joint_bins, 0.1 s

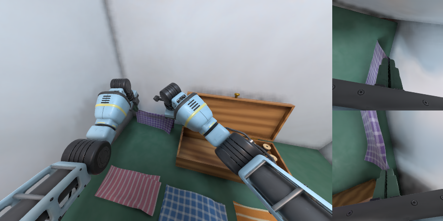R joints 90 -3 -49 58 27 -96 -35, 671 -40 130, 36 -10 -93, 90 -24 37, 2. L joints 87 -3 -3 48 5 -90 80, 737 186 133, 36 -10 -93, 89 -24 38, 2. Torso joints 430. Base. Head 0 38. Camera 187 0 553, 79 0 -62, 0 -100 0

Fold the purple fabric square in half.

130 127 128 124 127 130 127 4 131 128 128 123 128 132 128 4 128 128 128 128 128 128
